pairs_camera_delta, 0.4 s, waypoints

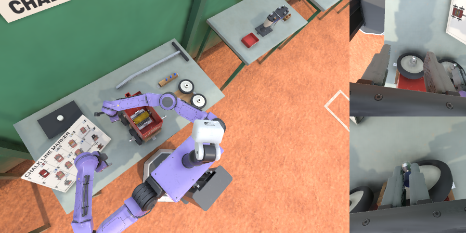R -398 16 1219, -15 33 93, -39 -89 25, 12. L -374 238 991, 5 17 98, -62 -77 16, 52. Base. Camera 1321, 15 -32 -93

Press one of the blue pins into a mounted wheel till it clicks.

R: position x=-3 y=+6 z=+19 rotation rx=+0.5 ry=-0.1 rz=-0.3 grip=-12 | base forward=+0 left=+0 turn_left=+0.0
